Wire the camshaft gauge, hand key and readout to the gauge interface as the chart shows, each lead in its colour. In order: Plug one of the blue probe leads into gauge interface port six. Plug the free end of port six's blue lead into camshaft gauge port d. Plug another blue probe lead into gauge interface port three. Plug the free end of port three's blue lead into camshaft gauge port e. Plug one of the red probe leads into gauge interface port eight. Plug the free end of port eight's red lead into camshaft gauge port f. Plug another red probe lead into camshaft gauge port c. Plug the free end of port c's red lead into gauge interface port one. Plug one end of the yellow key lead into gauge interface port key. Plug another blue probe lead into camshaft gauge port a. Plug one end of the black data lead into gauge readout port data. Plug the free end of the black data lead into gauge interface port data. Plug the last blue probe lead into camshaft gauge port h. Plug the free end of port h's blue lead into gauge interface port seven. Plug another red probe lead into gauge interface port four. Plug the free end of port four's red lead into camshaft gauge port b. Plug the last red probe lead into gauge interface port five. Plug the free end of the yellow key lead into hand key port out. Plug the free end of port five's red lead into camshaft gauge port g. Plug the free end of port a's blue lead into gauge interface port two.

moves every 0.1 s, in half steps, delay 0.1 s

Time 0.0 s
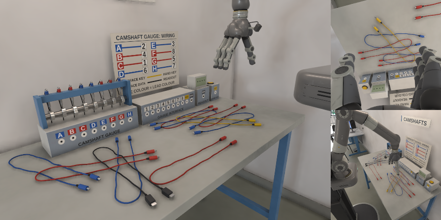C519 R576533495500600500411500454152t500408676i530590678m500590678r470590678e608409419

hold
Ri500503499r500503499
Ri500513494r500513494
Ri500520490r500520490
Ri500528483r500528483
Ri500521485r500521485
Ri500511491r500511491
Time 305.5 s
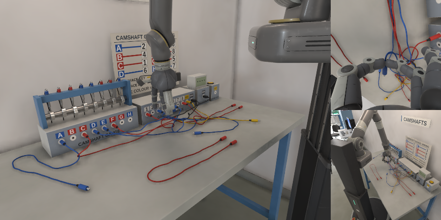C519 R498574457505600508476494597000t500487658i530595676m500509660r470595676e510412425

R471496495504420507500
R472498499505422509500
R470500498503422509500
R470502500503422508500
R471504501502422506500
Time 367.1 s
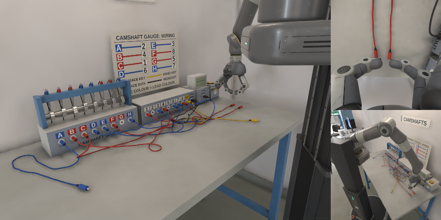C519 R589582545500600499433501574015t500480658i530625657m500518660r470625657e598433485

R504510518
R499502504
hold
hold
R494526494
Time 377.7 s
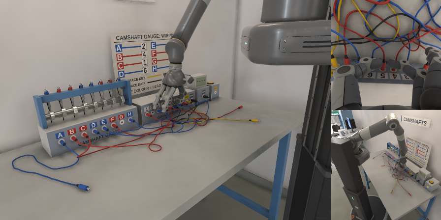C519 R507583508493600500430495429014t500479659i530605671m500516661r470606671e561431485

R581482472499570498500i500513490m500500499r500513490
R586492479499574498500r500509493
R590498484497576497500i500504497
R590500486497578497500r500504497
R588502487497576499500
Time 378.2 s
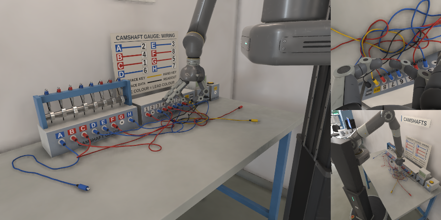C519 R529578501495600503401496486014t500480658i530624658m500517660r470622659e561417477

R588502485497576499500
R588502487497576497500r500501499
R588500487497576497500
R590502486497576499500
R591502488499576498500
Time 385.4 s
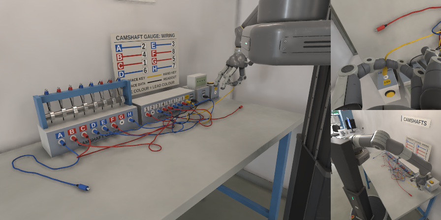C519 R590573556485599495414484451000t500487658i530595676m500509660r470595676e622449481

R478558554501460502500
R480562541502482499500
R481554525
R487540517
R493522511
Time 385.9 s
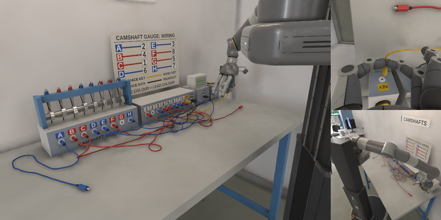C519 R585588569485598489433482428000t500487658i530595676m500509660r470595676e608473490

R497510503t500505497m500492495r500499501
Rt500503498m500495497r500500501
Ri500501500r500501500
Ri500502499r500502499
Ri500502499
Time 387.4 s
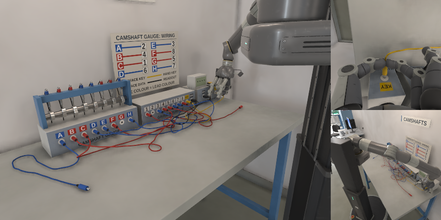C519 R581591574485598490432483428000t500487658i530596676m500509660r470595676e600480492

R496484499m500491494
Rt500507496m500490494r500500501
R498494501t500507495i500499500m500489493
Rt500508495m500488493
hold
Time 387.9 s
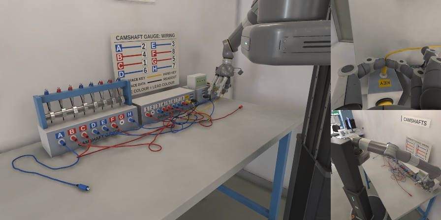C519 R580589573485598490432483428000t500487659i530595676m500509660r470594677e601477492

R496498501
R492498507
R487498511
R482498515
R482498517
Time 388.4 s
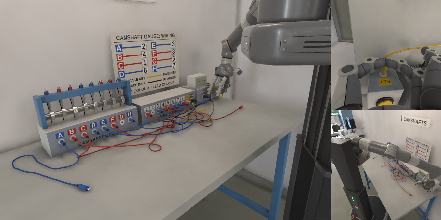C519 R579589574485598490432483428000t500487659i530594676m500509660r470593677e599478492

R481496517
R482498517
hold
R487496511
R492496507
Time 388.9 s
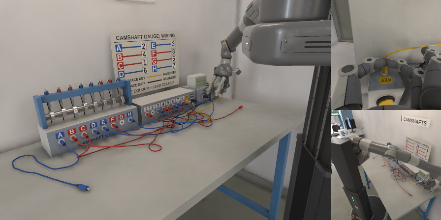C519 R579589576485598490432483429000t500487659i530594676m500509661r470594677e596482493

R496496501
R499496498
R501496496
R501498496
R501498496
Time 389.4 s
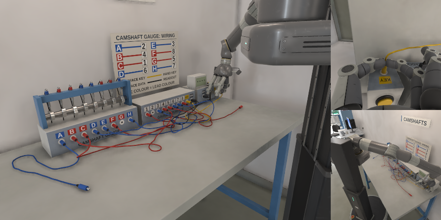C519 R578589575485598491432483429000t500487659i530594676m500509661r470592678e598479493

R503498497
hold
Rr500502499
R501498497t500504496i500508496m500493495r500510495
Rt500497499i500520489m500503498r500519489
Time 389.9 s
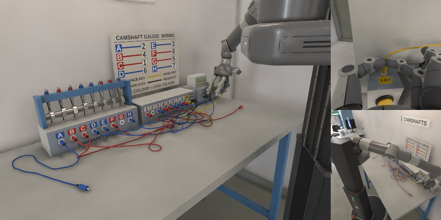C519 R578589575485598490432483428000t500487659i530595676m500509661r470592678e598479493

Rt500492499i500519489m500509499r500521488
R501496496t500491500i500520487m500510500r500532479
R498492494t500494500i500514489m500509501r500530479
R501486496m500504501r500514489
R508470491m500501500r500503497
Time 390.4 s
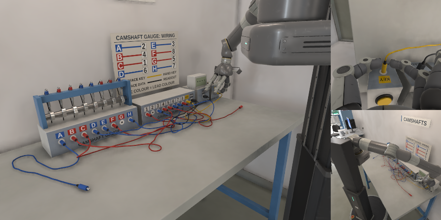C519 R579588575485598491432483428017t500479658i530622659m500519660r470624658e599477493

R519454481
R532438464500504500500
R541434448500514500500
R536450452501538497500e548400467
R524472460500564494500e501402478
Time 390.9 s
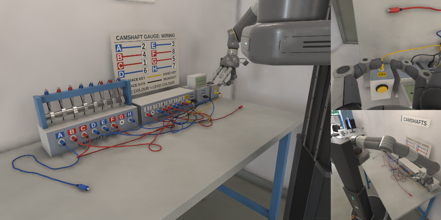C519 R586574566485599493426484434018t500479658i530624657m500520660r470625657e612459488

R514484468499578492500e478414486
R514488472499582492500e476430487
R517492469499580492500e471440489
R515494470497580492500e468450492
R509498470496580493500e463462496
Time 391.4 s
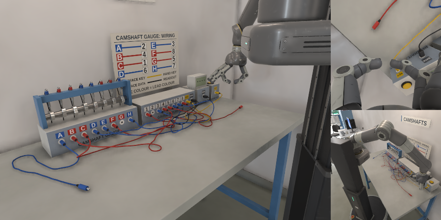C519 R591570558491600502401491495018t500479658i530624657m500520660r470625657e608437483

R509504470495580491500e460470499
R512508468493580492500e458478502
R513516464494576494500
R518536454494550496500
R523554444497522499500
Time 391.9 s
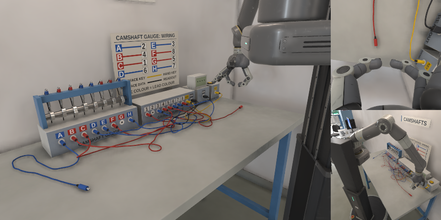C519 R594573548499600501428499569018t500479658i530624657m500520660r470625657e598429483

R522554452
R516542467
R507522483
R502508495
R500500500
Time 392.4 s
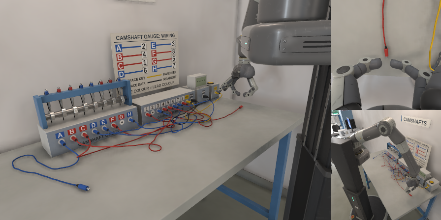C519 R599584539500600500431499573018t500479658i530624657m500520660r470625657e600432484

hold
R500502500
R494522494
R487544486499502498500
R485552486
R488548489500502500500
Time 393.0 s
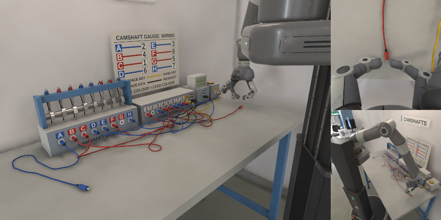C519 R597589538500600500432500573018t500479658i530624657m500520660r470625657e598435486

R493538492
R497530492
R497522499
R498514501
R500506500
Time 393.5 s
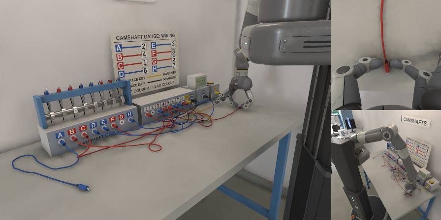C519 R595599536500600500432500574018t500479658i530625657m500520660r470625657e597443489

hold
hold
hold
R500502500t500504500m500497500
Rt500505500m500495500
R500502500t500505500m500495500
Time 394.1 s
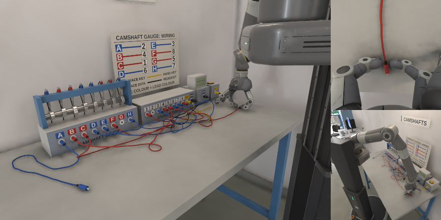C519 R595600536500600500432500574016t500479658i530625657m500519660r470625657e597444489

Rt500504500m500495500
Rt500503500m500495500
Rt500503500m500495500
R500498500t500504500m500495500
R500496500t500504500m500495500
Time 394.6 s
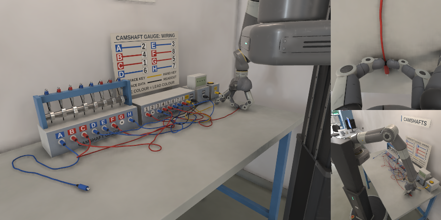C519 R595600536500600500432500574003t500485658i530625657m500511660r470625657e597444489

R500492500t500504500m500495500
R499486498t500501499m500497498
R500478500t500505497i500495504m500492495r500496504
R500470500t500508495i500493506m500487492r500493506
R500470500i500492506m500486492r500493506
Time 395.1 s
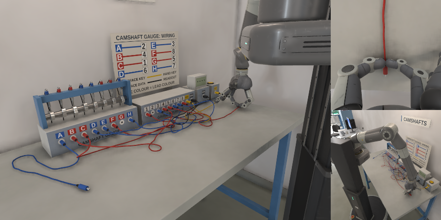C519 R595598536500600500432500574000t500487659i530625657m500509661r470625657e597441488

R499474498t500508495i500492506r500492506
R500484500i500492506r500492506
Ri500492505r500492506
Ri500492505r500492505
Rt500508495i500492505r500492505
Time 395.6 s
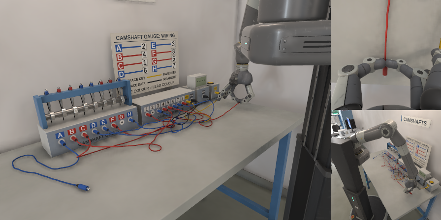C519 R595592536500600500432500574000t500488659i530613666m500508661r470613666e597437487

R499494498i500492504r500492505
R489472493i500492504r500492505
R476450487i500493504r500493504
R459438472500496500500
R443438456500492500500i500496503
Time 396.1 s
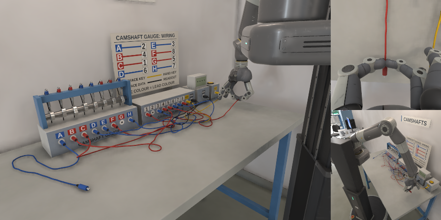C519 R593586534500600500432500574000t500488659i530599673m500508661r470600674e595431485

R431448446498486501500
R426462439498478501500
R423474435499472503500
R422480434499468503500
R422480432498466501500
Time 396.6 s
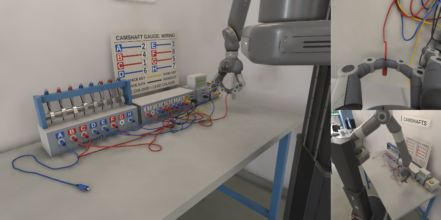C519 R577574521499600501423499564000t500488659i530596676m500508661r470598675e585415477

R420480434498468501500
R420480434499468503500
R422480434499466503500
R422480434499466503500
R420482434498468501500
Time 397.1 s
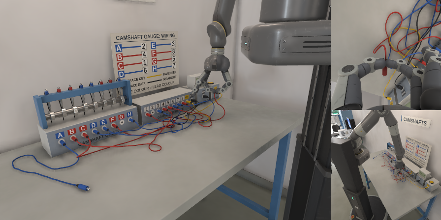C519 R553568501498600500406498533000t500488659i530596676m500508661r470598675e572406470

R417484437498468501500
R415488438497468503500
R414494441497468503500
R414500445499468503500
R410506448498468501500
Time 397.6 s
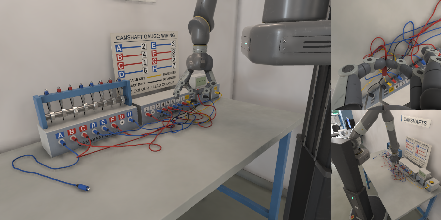C519 R532564485497600498400497506000t500488659i530596676m500508661r470598675e558402464

R407510451498466501500
R406514454499466503500
R405516456499468503500e447524499
R407516456498468501500
R407514456497468503500
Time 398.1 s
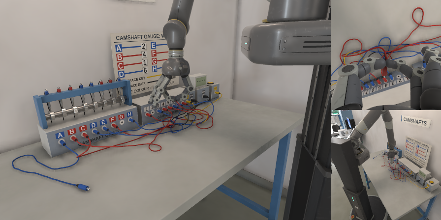C519 R504567470497600495404496471000t500488659i530596676m500508661r470598675e541406461

R407516456497468503500
R407516458499466503500
R406522460499466503500
R408530466499468503500
R414546483498472501500
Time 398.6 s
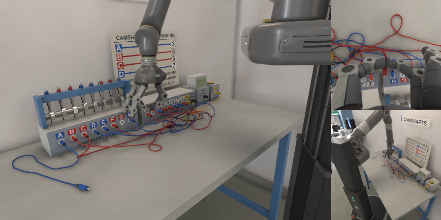C519 R479572459498600492418494442000t500488659i530596676m500508661r470598675e526416460

R425558498500474500500
R446558510501482502500
R465550516501492502500
R481538517
R489526512
